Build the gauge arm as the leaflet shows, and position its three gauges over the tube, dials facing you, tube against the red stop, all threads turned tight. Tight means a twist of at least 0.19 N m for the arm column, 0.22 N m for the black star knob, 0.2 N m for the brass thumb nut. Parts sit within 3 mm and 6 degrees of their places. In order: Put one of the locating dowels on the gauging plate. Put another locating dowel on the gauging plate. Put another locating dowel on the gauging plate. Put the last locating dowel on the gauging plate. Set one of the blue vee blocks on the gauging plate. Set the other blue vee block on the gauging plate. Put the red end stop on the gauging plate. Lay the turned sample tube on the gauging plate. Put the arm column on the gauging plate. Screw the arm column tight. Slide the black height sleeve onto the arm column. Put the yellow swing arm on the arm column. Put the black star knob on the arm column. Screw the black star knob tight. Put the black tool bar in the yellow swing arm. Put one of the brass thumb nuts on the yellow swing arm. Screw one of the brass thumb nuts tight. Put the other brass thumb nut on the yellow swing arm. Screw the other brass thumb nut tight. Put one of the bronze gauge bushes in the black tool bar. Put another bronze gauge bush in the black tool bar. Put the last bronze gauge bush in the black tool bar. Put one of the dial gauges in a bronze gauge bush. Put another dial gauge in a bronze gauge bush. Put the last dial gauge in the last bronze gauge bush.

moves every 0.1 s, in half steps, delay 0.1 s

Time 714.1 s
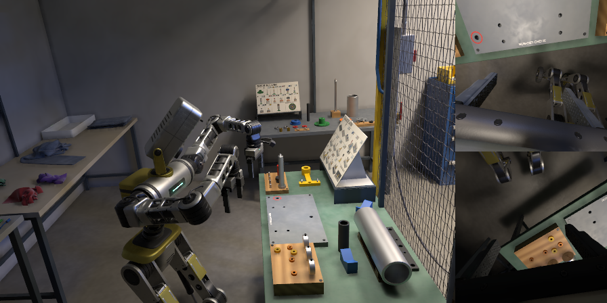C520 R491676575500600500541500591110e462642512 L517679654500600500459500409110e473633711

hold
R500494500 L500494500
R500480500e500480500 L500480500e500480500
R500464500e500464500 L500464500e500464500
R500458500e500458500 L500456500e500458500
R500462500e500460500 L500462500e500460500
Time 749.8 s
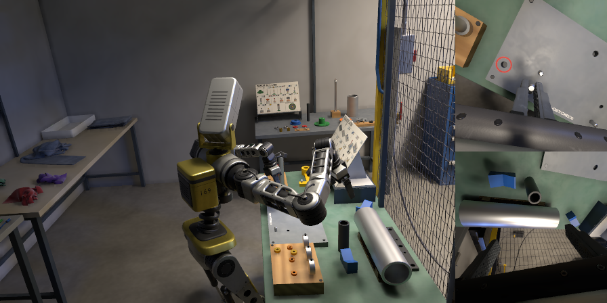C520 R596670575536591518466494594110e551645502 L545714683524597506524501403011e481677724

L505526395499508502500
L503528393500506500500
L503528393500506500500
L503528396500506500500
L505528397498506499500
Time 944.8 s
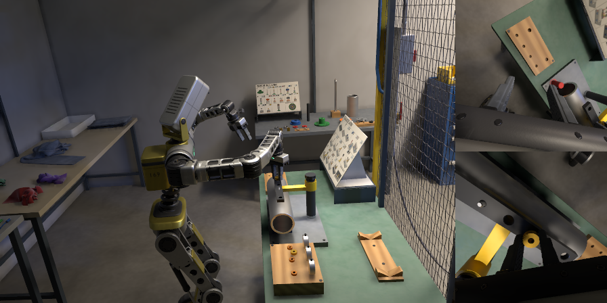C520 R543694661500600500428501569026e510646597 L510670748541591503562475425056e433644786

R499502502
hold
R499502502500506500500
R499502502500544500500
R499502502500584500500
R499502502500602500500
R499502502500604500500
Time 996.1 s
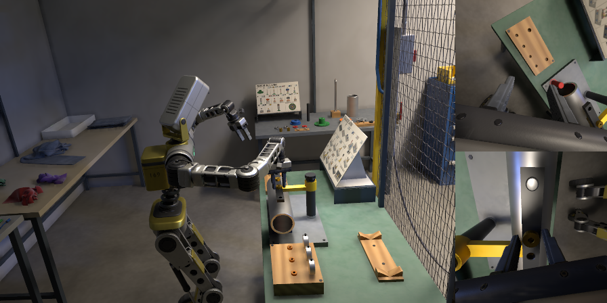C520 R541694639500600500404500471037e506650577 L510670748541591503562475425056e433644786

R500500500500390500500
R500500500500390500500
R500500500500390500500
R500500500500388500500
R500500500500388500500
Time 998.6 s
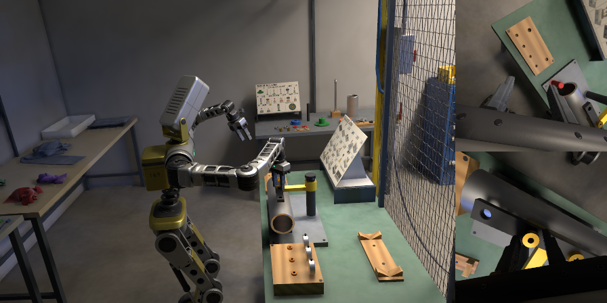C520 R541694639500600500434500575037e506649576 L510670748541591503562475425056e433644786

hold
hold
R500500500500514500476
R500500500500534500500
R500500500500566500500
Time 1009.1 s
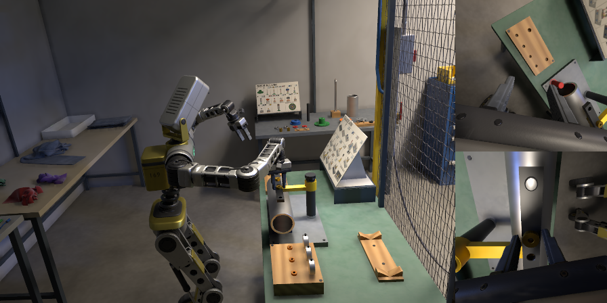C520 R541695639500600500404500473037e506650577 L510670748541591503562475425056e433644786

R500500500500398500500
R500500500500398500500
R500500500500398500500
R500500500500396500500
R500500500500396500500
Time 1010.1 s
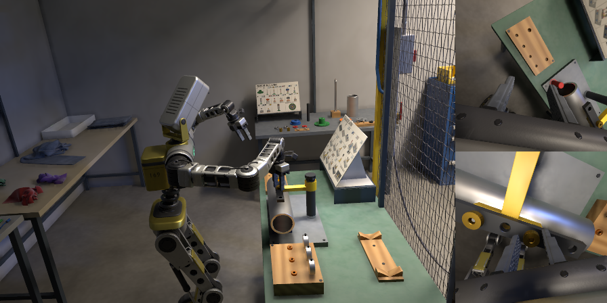C520 R541695639500600500559499419037e506650577 L510670748541591503562475425056e433644786

R500500500500396500500
R500500500500396500500
R500500500500398500500
R500500500500398500500
R500500500500398500500
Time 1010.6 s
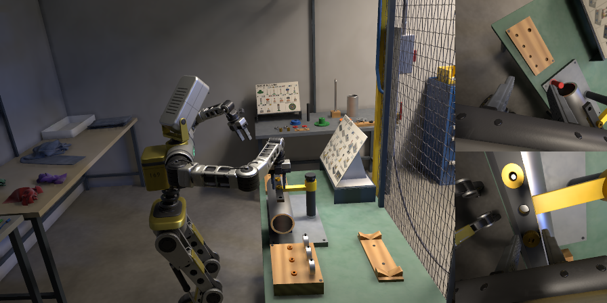C520 R541695639501600500600499503037e506650576 L510670748541591503562475425056e433644786

R500500500500398500500
R500500500500398500500
R500500500500396500500
R500500500499396502500
R500500500499398502500
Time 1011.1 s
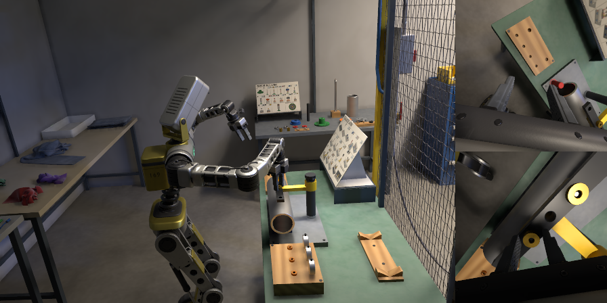C520 R541695639500600500554499584037e506650576 L510670748541591503562475425056e433644786

R500500500500398500500
R500500500500398500500
R500500500500398500500
R500500500500398500500
R500500500500404500500
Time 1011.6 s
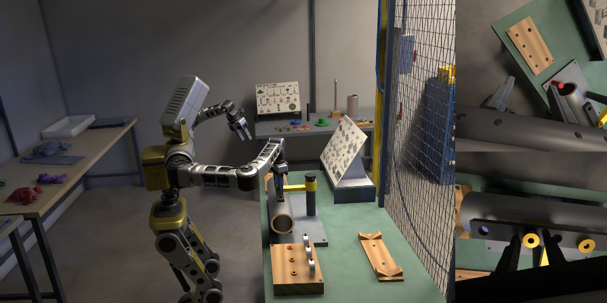C520 R541695639500600500462500592037e506649576 L510670748541591503562475425056e433644786

R500500500500440500500
R500500500500478500500
hold
hold
R500500500500516500476
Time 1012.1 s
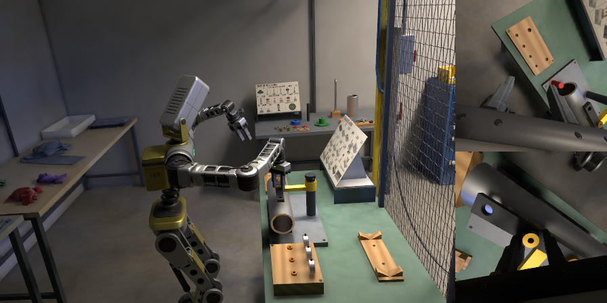C520 R541694639500600500431500572037e506649576 L510670748541591503562475425056e433644786

R500500500500536500500
R500500500500566500500
R500500500500594500500e501492498
R500500500500608500500
R500500500500610500500
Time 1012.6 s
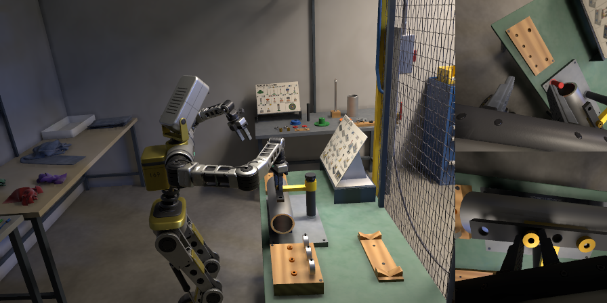C520 R541695639500600500481500598026e506649576 L510670748541591503562475425056e433644786

R500500500500610500500
R500500500500612500500
R500500500500612500500
R500500500500610500500
R500500500500610500500
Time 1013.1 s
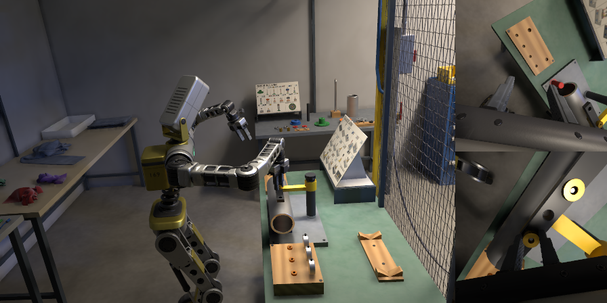C520 R541695639500600500576500566026e506649576 L510670748541591503562475425056e433644786

R500500500500610500500
R500500500500610500500
R500500500500612500500
R498500499500612500500
R498500499500610500500
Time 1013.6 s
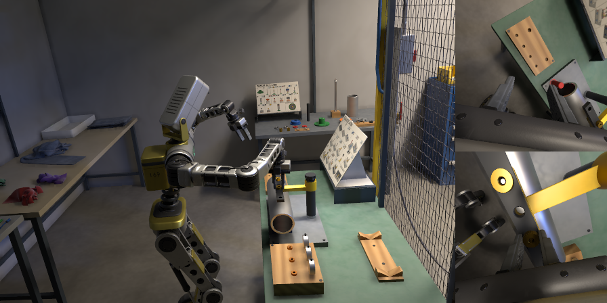C520 R541695639501600500595500468026e506649576 L510670748541591503562475425056e433644786

R498500499500610500500
R498500499500610500500
R498500499500610500500
R498500499500612500500
R500500500500612500500
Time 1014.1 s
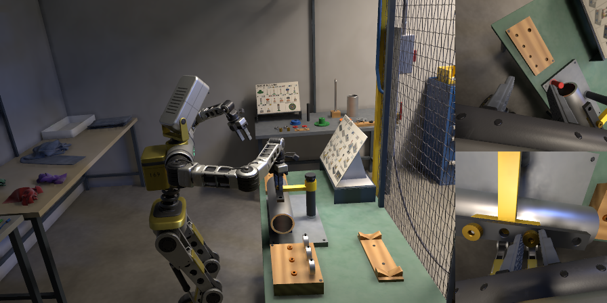C520 R541695639500600500521500402026e506650576 L510670748541591503562475425056e433644786

R500500500500612500500
R500500500500614500500
R500500500500614500500
R501500498500612500500
R501500498500612500500e502492501
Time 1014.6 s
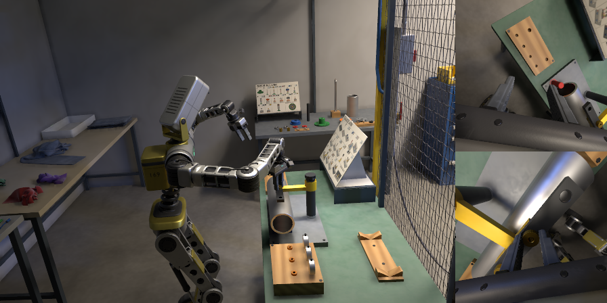C520 R541695639500600500426500433027e506651577 L510670748541591503562475425056e433644786

R500500500500612500500
R500500500500606500500
R500500500502566501500
R500500500502524501500
hold
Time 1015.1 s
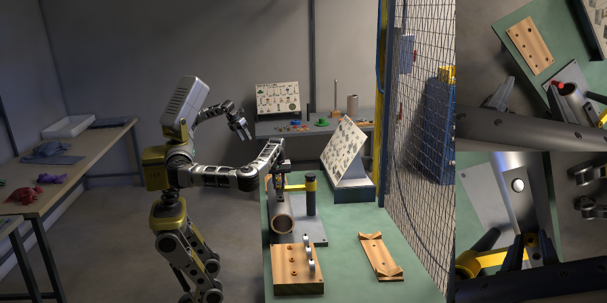C520 R541695639500600500400500505026e506650577 L510670748541591503562475425056e433644786

hold
R500500500500502500514
R500500500500502500511
R500496500
R500484500
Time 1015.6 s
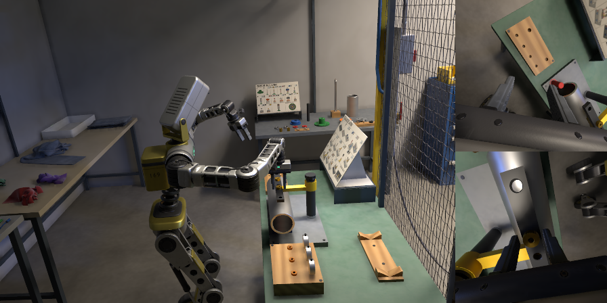C520 R541695639500600500400500508040e506650576 L510670748541591503562475425056e433644786

R500468497
R500456484
R501454464e491470477
R500472435499498502500e477468450
R502494410
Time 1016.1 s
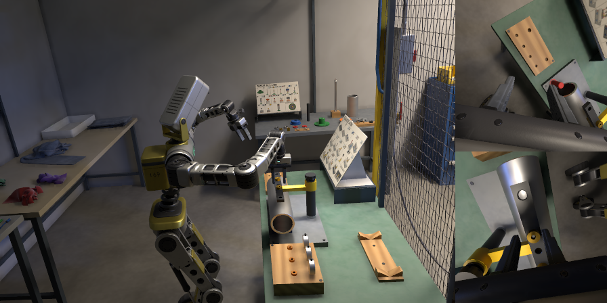C520 R542685633500600500400500508037e505646574 L510670748541591503562475425056e433644786

R504514399
R504526399
R503538403500498500500
R502548408
R502558413
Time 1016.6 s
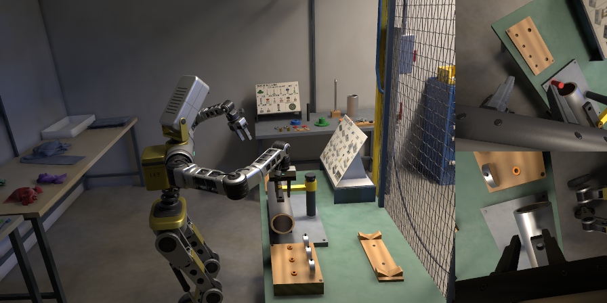C520 R542691606500600500400500507037e495646556 L510670748541591503562475425056e433644786

R503564419
R502570423500498500500
R503576427
R503582434
R501584443
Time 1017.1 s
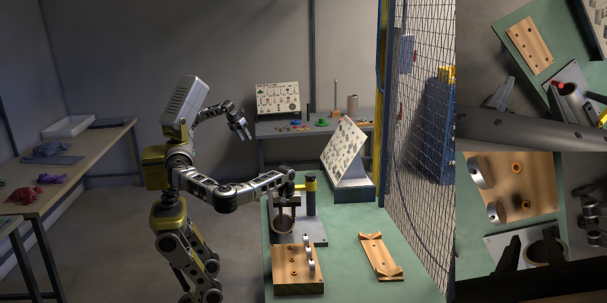C520 R543711585499600500400499506037e485653545 L510670748541591503562475425056e433644786

R501586459
R502586476
R501566490
R500542497
R500520500
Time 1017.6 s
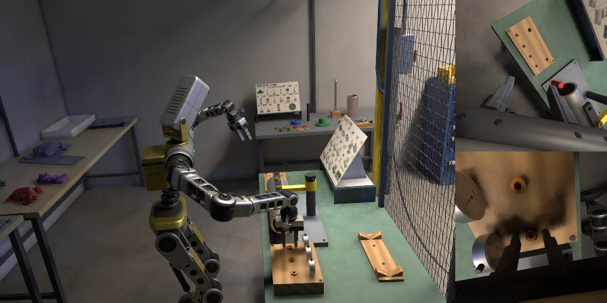C520 R543730577499600500400499506037e482660543 L510670748541591503562475425056e433644786

hold
hold
hold
R499500502498498499500
R499502502498498499472
hold
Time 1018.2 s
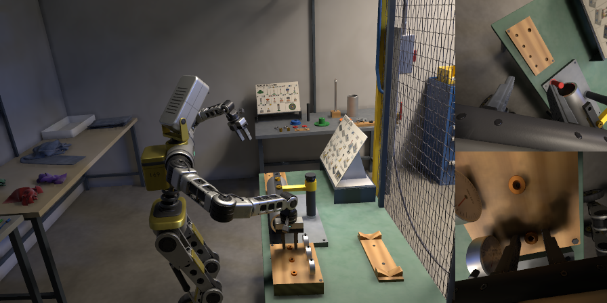C520 R543733577500600500400500505037e482661544 L510670748541591503562475425056e433644786

hold
hold
R500498500
R500484500
R500464500
R500436500
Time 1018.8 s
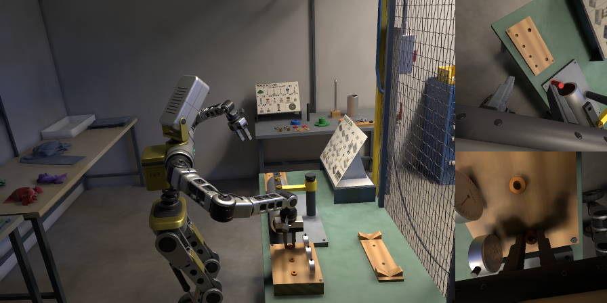C520 R543732577500600499400500505021e482661543 L510670748541591503562475425056e433644786

R502414501500498500500
R500400500
R499396502500498500500
R499394507500496500500
R502398517
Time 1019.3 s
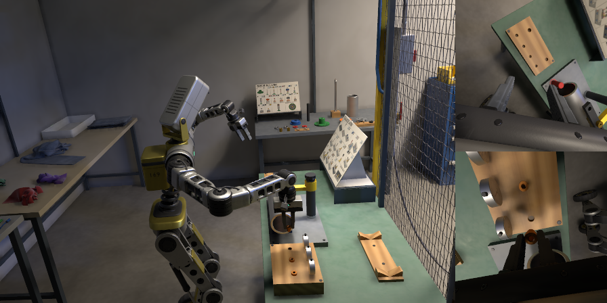C520 R543709577501600500400501504021e480654541 L510670748541591503562475425056e433644786

R502406538500496500500
R501420558500496500500
R500442581500496503500e540474536
R500466597500494503500
R501486605500494500500
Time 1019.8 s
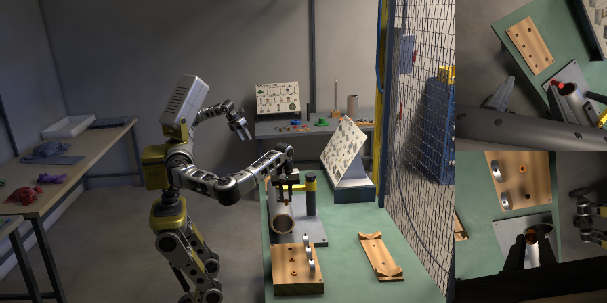C520 R543684593500600500400500499021e487646547 L510670748541591503562475425056e433643786

R501496605501494498500
R501498605501494498500
R501500608500496500500
R501500608500496500500
R501500605500494500500
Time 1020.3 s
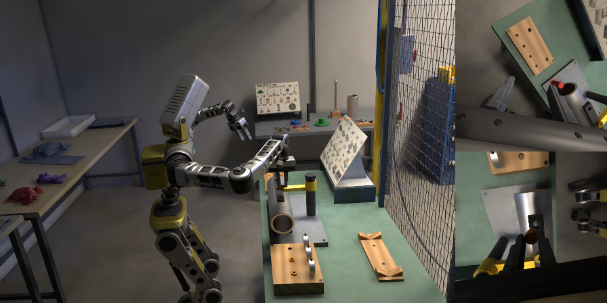C520 R543683619500600499400500495021e500645564 L510670748541591503562475425056e432643786

R501500605500494500500
R500500607501496498500
R500500607501496498500
R501500605
R502500606500496500500
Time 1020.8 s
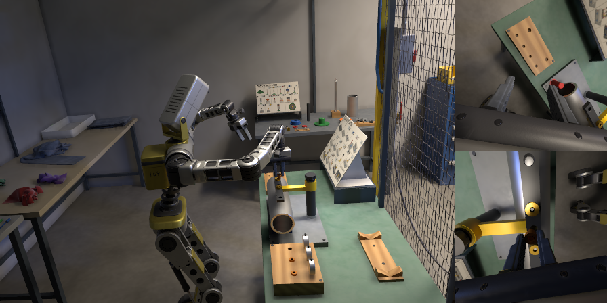C520 R543683648500600499401500490021e509644587 L510670748541591503562475425056e432643786

R501500605
R501504602501498498500
R501508595501498498500
R500514568
R499520538
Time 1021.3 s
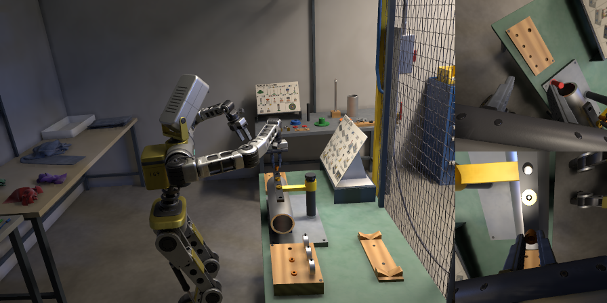C520 R543685678500600499401500487021e509642614 L510670748541591503562475425056e432643786

R501516514
hold
R500500500
hold
hold
R500510500502498501500
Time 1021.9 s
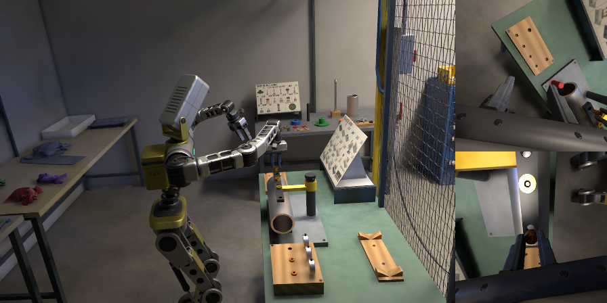C520 R543687681500600500401500487021e508643619 L510670748541591503562475425056e432643786

R500522500
R500528500503500500500
R500526500
R500522500
R499520502
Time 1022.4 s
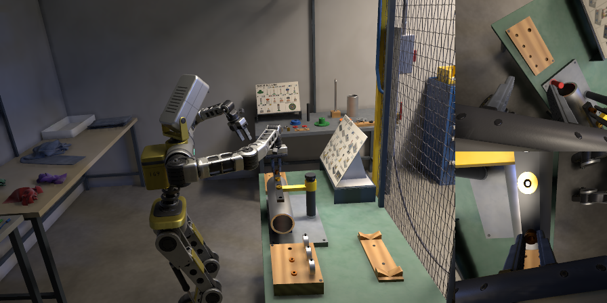C520 R543693681500600501401500487021e509646618 L510670748541591503562475425056e432643786

R499512502
hold
hold
R499502502499500502516
hold
R500502500500500500500
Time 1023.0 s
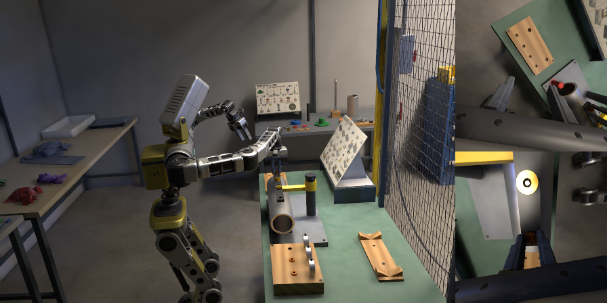C520 R543695681500600501401500487025e508647618 L510670748541591503562475425056e432643786

hold
R501492498
R500474500
R501458490
R500448472
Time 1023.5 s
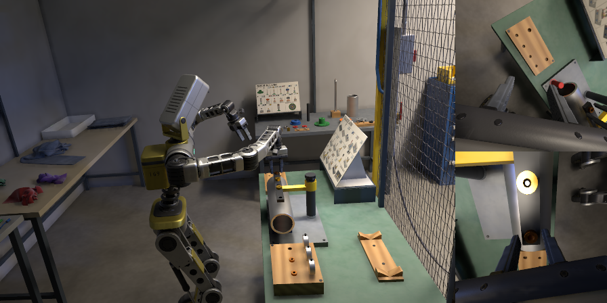C520 R543693681500600501401500487037e508646618 L510670748541591503562475425056e432643786

R499450445
R498462418
R498474399500498500500
R499482395
R499486395e488484402
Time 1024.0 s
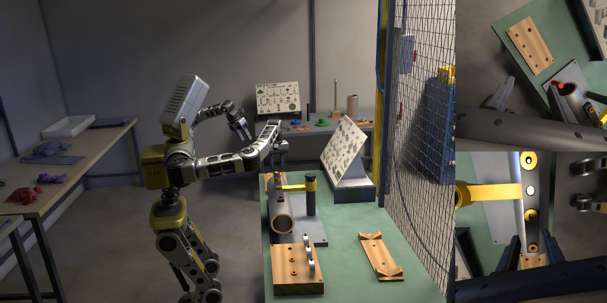C520 R543682667500600501401501487037e510641601 L510670748541591503562475425056e432643786

R499488395499498502500e480478402
R498488394
R498492394499498502500
R499502395
R499512395500496500500
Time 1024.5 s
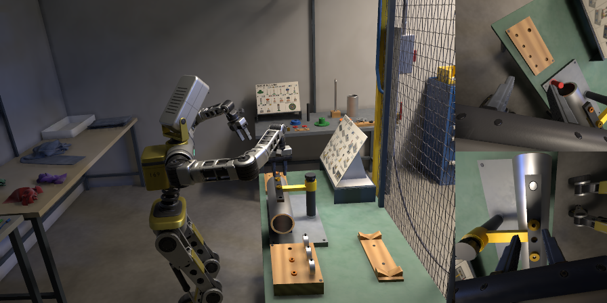C520 R543678635500600501401501485037e505639575 L510670748541591503562475425056e433644786

R498522397
R498532399499498502500
R499544405499498502500
R500554409
R499560413500496500500
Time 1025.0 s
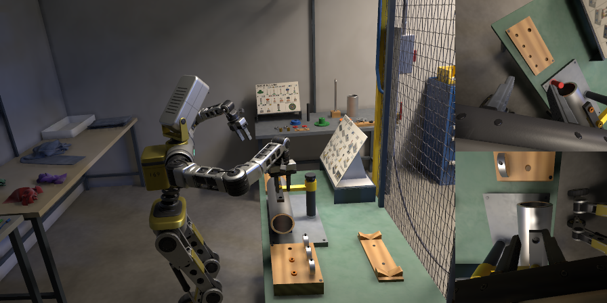C520 R543686607500600501402500482037e494644555 L510670748541591503562475425056e433644786

R501562415
R500564416
R498564415498498499500
R498564415
R500562416500498500500
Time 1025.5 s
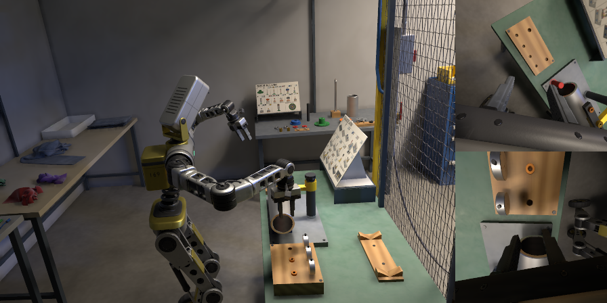C520 R543703584500600501402500480037e483651543 L510670748541591503562475425056e433644786

R500564416
R498566418
R498570428
R499576445
R500568466
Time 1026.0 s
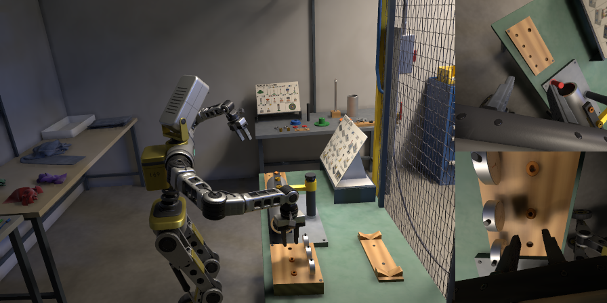C520 R542721562500600501402500479037e475656538 L510670748541591503562475425056e433644786

R500550487498498499500
R501530498
R500512500
hold
R500500500
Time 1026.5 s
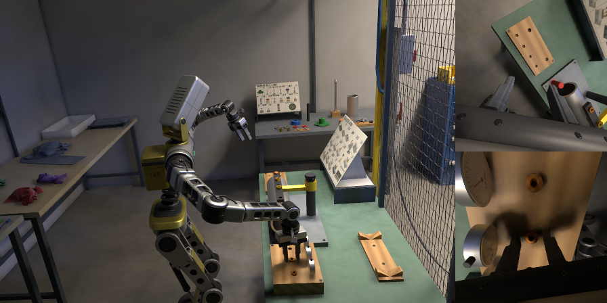C520 R542733557500600500402500478037e475659538 L510670748541591503562475425056e433644786

hold
hold
R500502500500502503500
R500504500500502503472
hold
hold
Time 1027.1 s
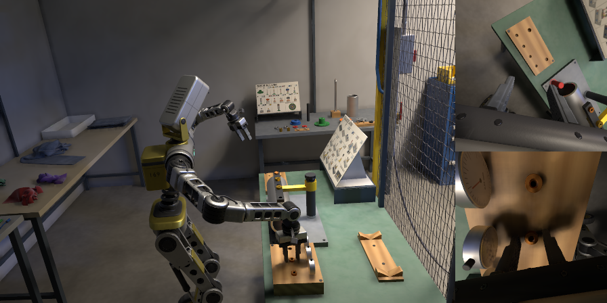C520 R542733557499600500402499479037e476659539 L510670748541591503562475425056e433644786

hold
R500492500
R500476500
R500452503
R501428508
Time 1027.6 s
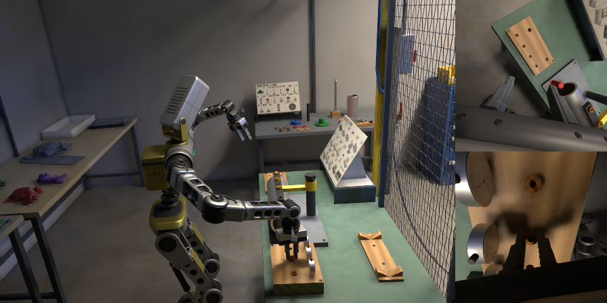C520 R542730557499600500402499479021e475659538 L510670748541591503562475425056e433644786

R502410520
R499406536500498500500
R500414552
R500422568
R501432579500498500500e531476518
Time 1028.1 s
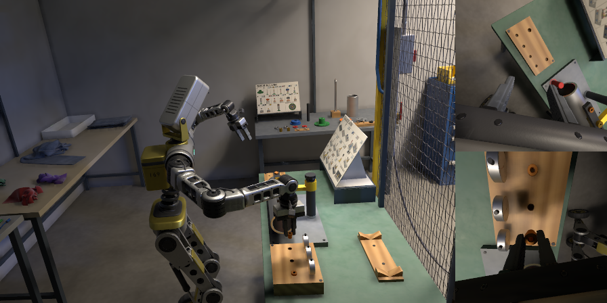C520 R542706567500600500402500478021e475653538 L510670748541591503562475425056e433644786

R499440585500496500500
R498446590
R500450591502496501500
R500454594
R500460597500498500500
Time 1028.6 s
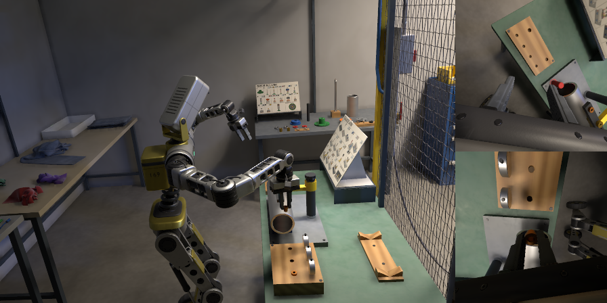C520 R542691591500600500403500475021e485648545 L510670748541591503562475425056e433644786

R500466599500496500500
R502472601500496500500
R501478602
R499484604500498500500
R499490604500496500500
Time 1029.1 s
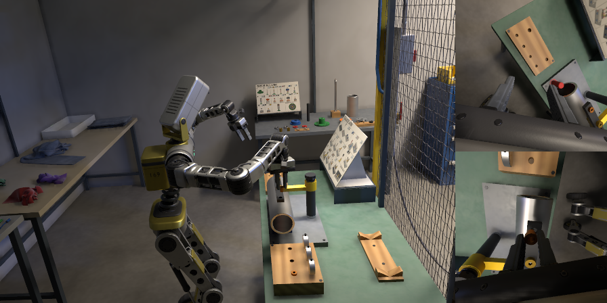C520 R542683618500600500404500473021e498644560 L510670748541591503562475425056e433644786

R499496604
R501504602
R502512598
R500520578501498498500
R500526547
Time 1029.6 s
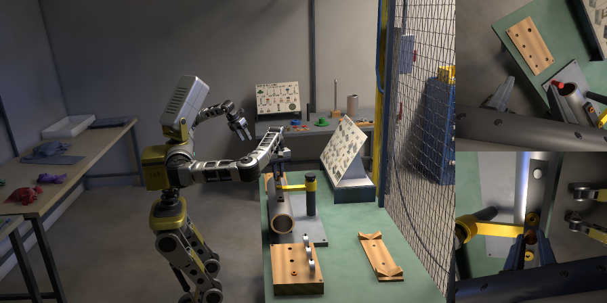C520 R542684646499600499404499471021e508643582 L510670748541591503562475425056e433644786

R499524520
hold
hold
hold
R503510500
R503522500502500501500
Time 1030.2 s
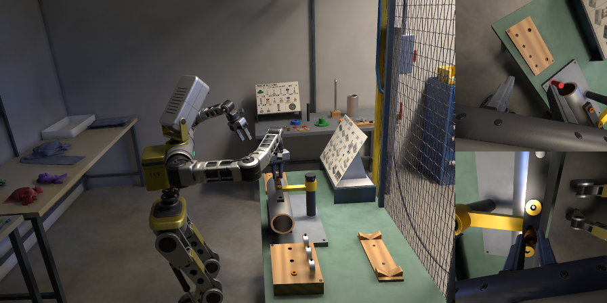C520 R542687650500600500404500471021e509645587 L510670748541591503562475425056e433644786

R502528501
R500526500
R500524500
R502522501
R502514501
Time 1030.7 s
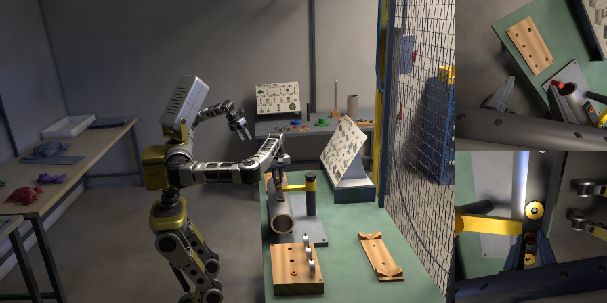C520 R542694650499600501404500471021e509648586 L510670748541591503562475425056e433644786

hold
hold
hold
R502502501500500500516
hold
hold
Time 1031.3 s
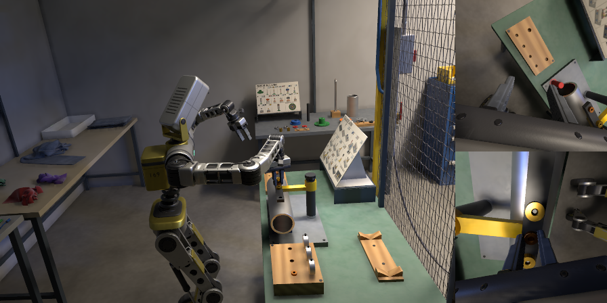C520 R542695650499600500404499471036e509649586 L510670748541591503562475425056e433644786

hold
R498490499
R500476500
R501456493
R500436482
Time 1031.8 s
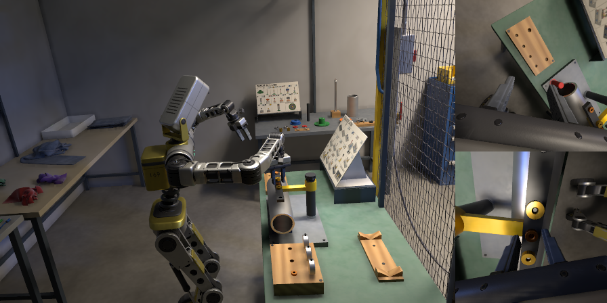C520 R542692650499600500404499471037e509647586 L510670748541591503562475425056e433644786

R499438455
R499460423500502500500
R500484403e475490424
R499502398
R499514398500502500500
